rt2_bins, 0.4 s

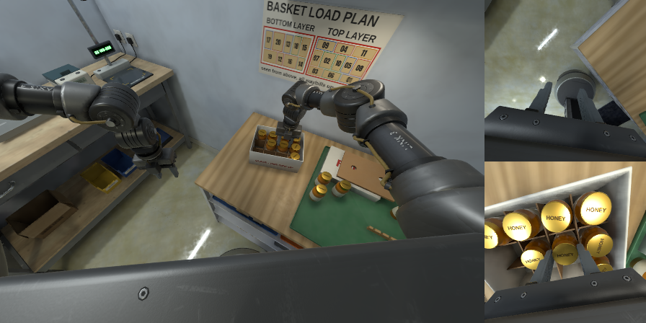R 656 -266 97, 0 0 -100, -32 -95 0, 45. L 442 240 220, 0 0 -100, 0 -100 0, 50. Base. Head -5 55. Camera 123 -6 727, 57 -5 -82, -8 -100 0

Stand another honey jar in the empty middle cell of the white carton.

0 129 129 124 128 128 128 177 128 128 128 128 128 128 140 128 128 128 128 128
